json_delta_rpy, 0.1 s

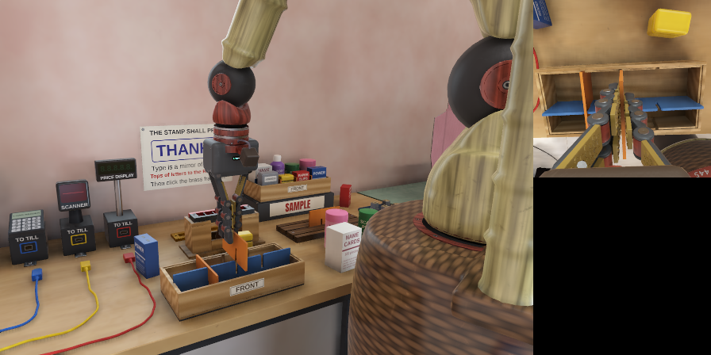R 445 90 914, 7 -3 -100, -32 -95 1, 3. Camera -69 573 1179, 64 -74 -22, -75 -66 1

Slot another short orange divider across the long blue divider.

{"arm": {"position": {"x": 0.2, "y": 0.0, "z": -2.4}, "grip": 0.00}}
